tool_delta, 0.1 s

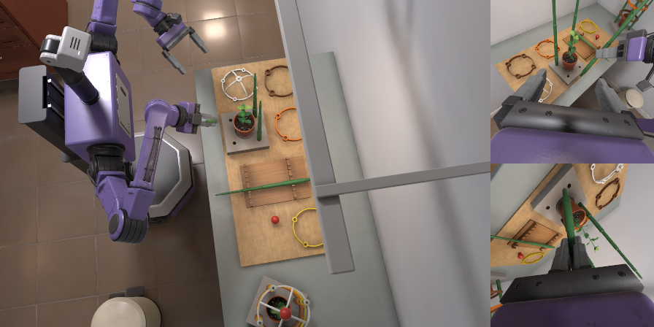R -137 1249 539, 67 71 20, 15 -39 91, 13. L -191 1168 719, 61 59 -54, -66 0 -75, 94. Base. Camera 1477, -2 95 30, 100 2 0

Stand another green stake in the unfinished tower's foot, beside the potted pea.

R514545541495503451488 L500500500 B500500500
